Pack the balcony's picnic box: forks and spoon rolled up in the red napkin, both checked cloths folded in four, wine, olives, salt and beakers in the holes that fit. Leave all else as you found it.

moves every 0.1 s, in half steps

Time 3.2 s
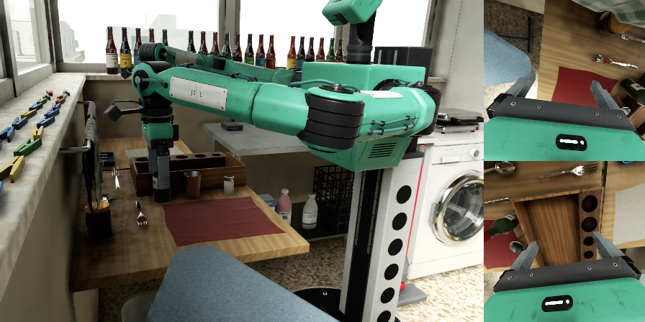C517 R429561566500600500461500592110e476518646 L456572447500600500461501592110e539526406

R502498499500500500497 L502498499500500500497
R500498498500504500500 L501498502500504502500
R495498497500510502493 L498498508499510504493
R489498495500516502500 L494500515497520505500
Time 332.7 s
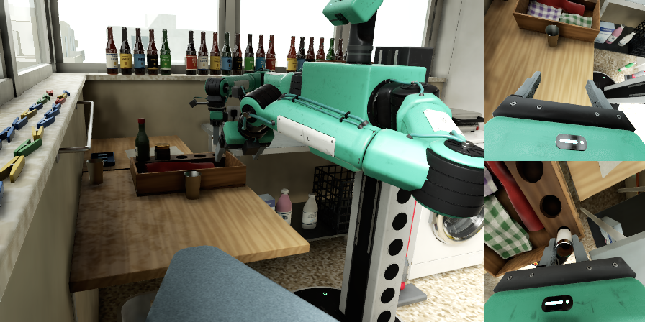C517 R478590609500600500491500600030e527533688 L498567479476571566594500534090e582544383

hold
hold
hold
hold
R503496497
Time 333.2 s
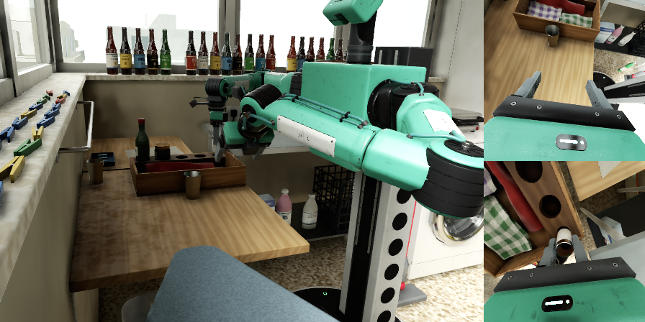C517 R478590609500600500491500600030e527533688 L498567479476571566594500534090e582544383

hold
hold
R502498499
hold
hold
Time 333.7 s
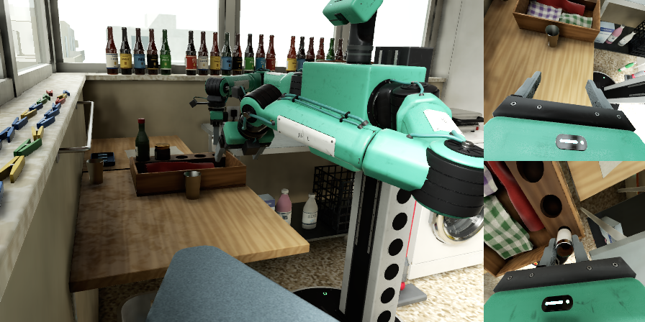C517 R479590609500600500491500600030e527533688 L498567479476571566594500534090e582544383

R504504499
R506510499
R506512499
R504512499
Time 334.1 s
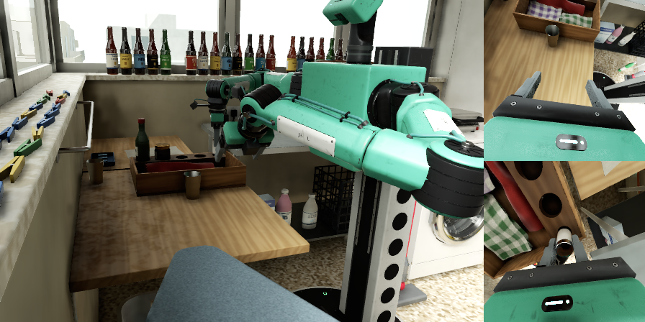C517 R479592608500600500491500600030e527533688 L499567479476571566594500534090e582544383

R502510499
R502508500
R502510500
R502510500
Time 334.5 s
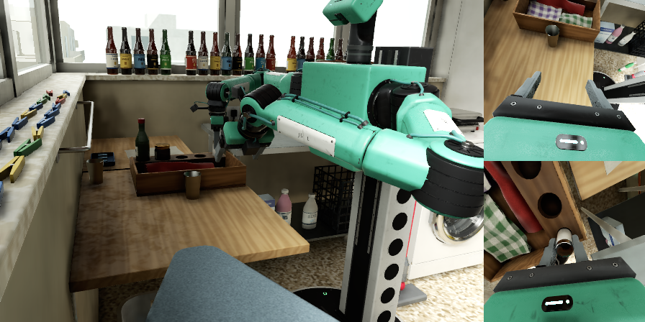C517 R479594608500600500491500600030e527533688 L498567479476571566594500534090e582544383

R502506499
hold
hold
hold
R502506500
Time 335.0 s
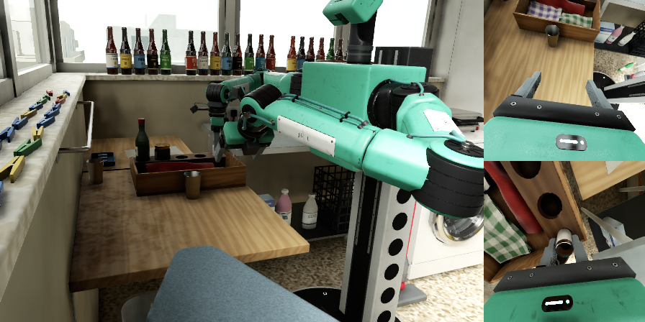C517 R479595608500600500491500600030e526533688 L499567479476571566594500534090e582544383

R502514500
R502518500
R502516500
R502512500
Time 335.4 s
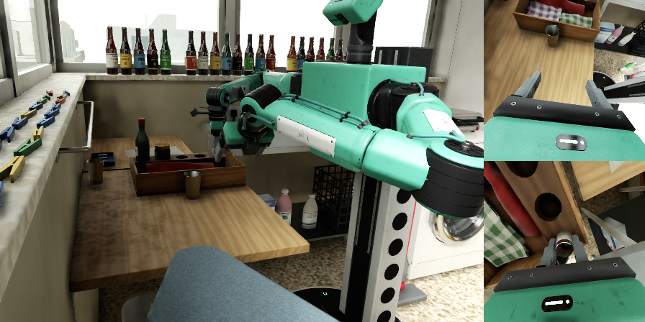C517 R479599609500600500491500600030e526533688 L498567479476571566594500534090e582544383

R502508499
hold
hold
hold
R502498500500500500515
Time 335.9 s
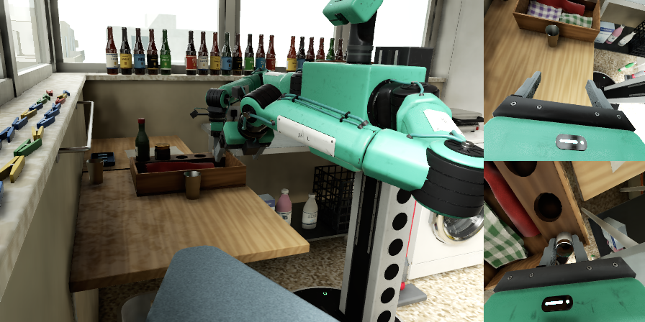C517 R479600608500600500491500600030e526532688 L499567479476571566594500534090e582544383

hold
hold
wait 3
R502490499
R502478499500500500503
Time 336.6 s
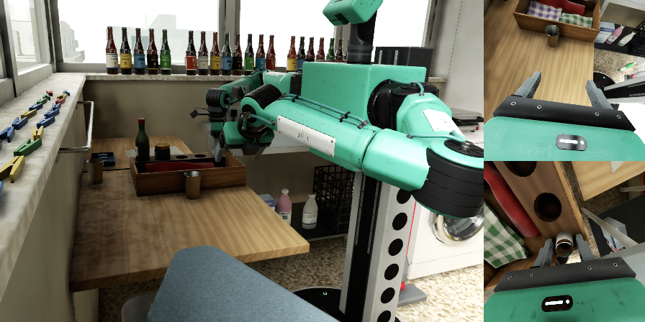C517 R479599608500600500491500600045e526532688 L498567479476571566594500534090e582544383

R502464500
R502452499500500502504
R501442486499500504500
R498436473499500506504
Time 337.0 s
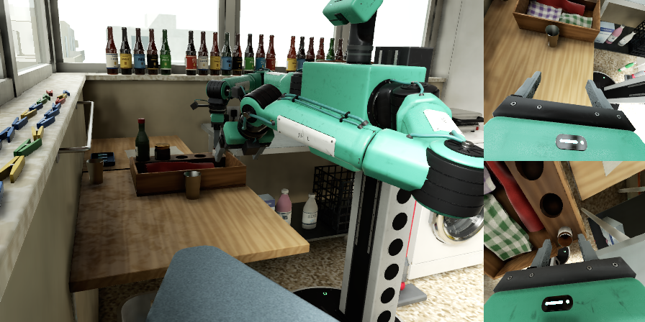C517 R479590607499600500491500600052e526532688 L499567479476571566594500534090e582544383

R495438458498500508500
R492444447498500510503
R487452433497502512500
R479456423499502512500
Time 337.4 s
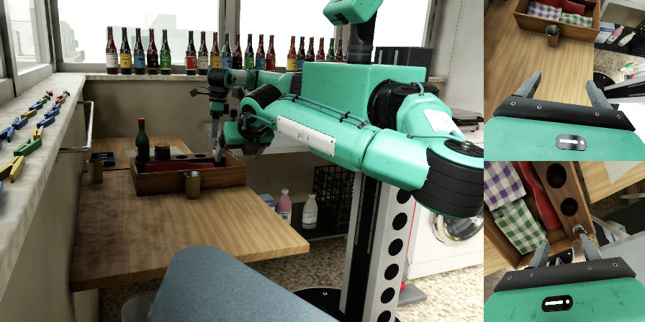C517 R477579597492600499492501600059e516531684 L499567479476571566594500534090e582544383

R471460411499504512500e399472440
R463462403499504512505e395462430
R458466400499502512500
R453470401499502512503
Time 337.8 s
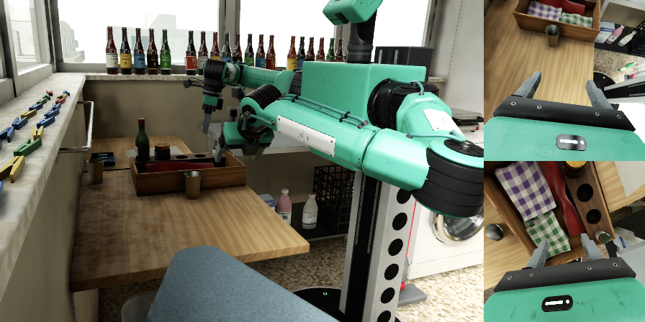C517 R469571578483599499494500600064e494524670 L498567479476571566594500534090e582544383

R446474407499502512500
R439478418499502514503
R433484435499502514500e450482433
R426490448499502514500e462484444
